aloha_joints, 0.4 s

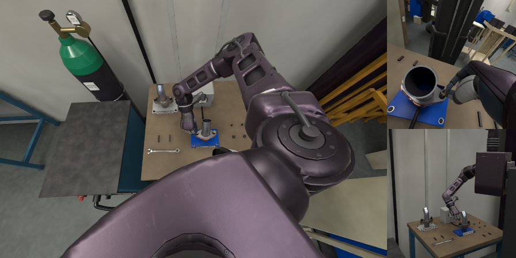R joints 74 37 -124 84 121 -68 -101, 324 -187 113, -23 -26 -94, -75 66 0, 0, tips 13 35 102, 14 44 102, 5 36 61, -8 34 54, -18 33 50. Torso joints 898. Base. Head -32 66. Camera 101 -35 736, 35 -21 -91, -53 -85 0
[1.297, 0.646, -2.170, 1.462, 2.115, -1.186, -1.765, 0.00, 0.013, 0.035, 0.102, 0.014, 0.044, 0.102, 0.005, 0.036, 0.061, -0.008, 0.034, 0.054, -0.018, 0.033, 0.050, 0.898, 0.000, 0.000, 0.000, -0.560, 1.151]

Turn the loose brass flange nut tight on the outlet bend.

[1.254, 0.638, -2.167, 1.422, 2.102, -1.174, -1.795, 0.06, 0.013, 0.026, 0.105, 0.013, 0.052, 0.105, 0.005, 0.037, 0.063, -0.008, 0.034, 0.055, -0.018, 0.033, 0.050, 0.898, 0.000, 0.000, 0.000, -0.558, 1.150]
